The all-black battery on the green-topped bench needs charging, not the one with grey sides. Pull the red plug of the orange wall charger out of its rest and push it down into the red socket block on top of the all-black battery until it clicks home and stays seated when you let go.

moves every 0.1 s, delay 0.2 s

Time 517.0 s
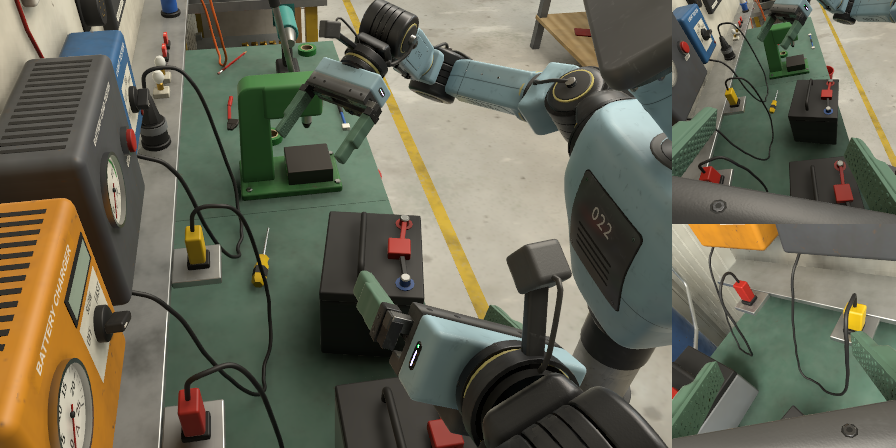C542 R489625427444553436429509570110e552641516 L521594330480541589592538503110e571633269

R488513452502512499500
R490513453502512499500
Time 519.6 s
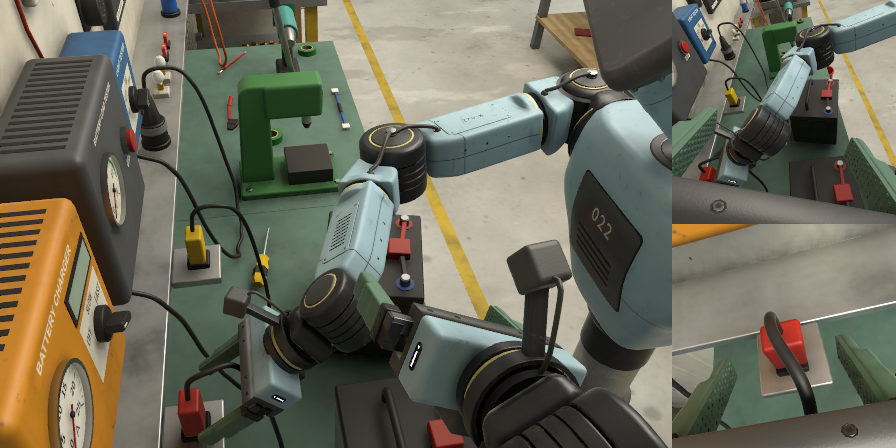C542 R459663349425566490486500599079e522629426 L521594330480541589592538503110e571633269

R488510498
R491507499
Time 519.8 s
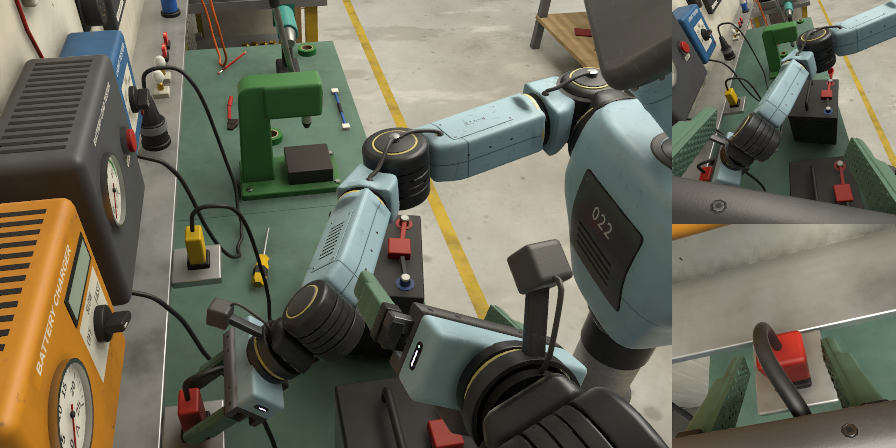C542 R455666348425566490486500599062e523630424 L521594330480541589592538503110e571633269

R494505499
hold
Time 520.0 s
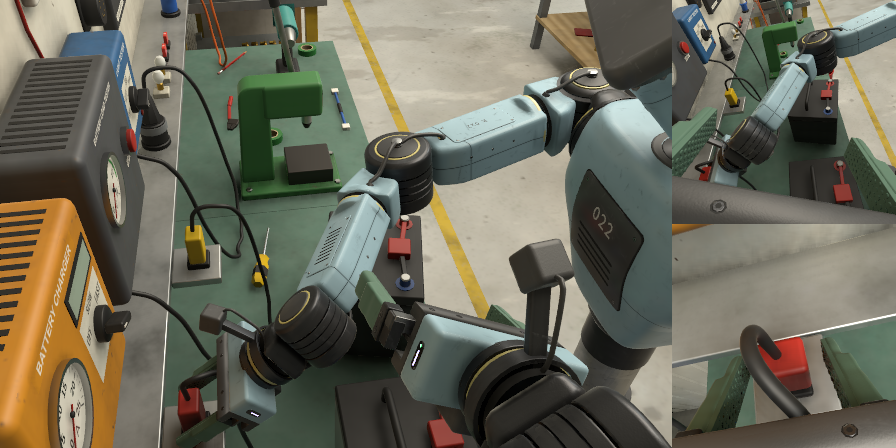C542 R453668348425565489486500599062e524631422 L521594330480541589592538503110e571633269

hold
R498501500500500500460
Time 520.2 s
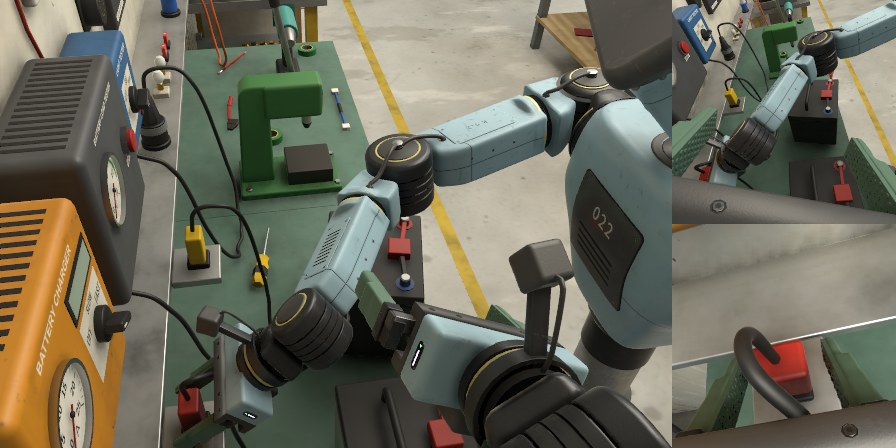C542 R452669348425565489486500599062e524631422 L521594330480541589592538503110e571633269

R498501500500500500460
R499501500500500499460
